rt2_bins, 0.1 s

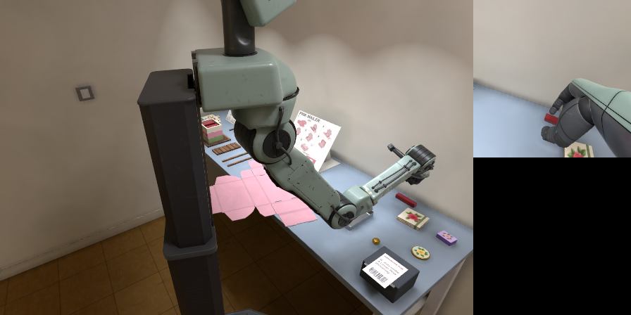R 724 268 121, -14 37 -92, 95 32 -1, 18, tips 20 30 149, 20 82 150, 8 52 90, -13 49 80. Base. Camera -63 -571 824, 11 86 -50, 99 -16 -5

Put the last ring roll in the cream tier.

0 133 124 128 129 128 124 216 128 128 128 128 128 128 128 128 128 128 128 128 128 128 128
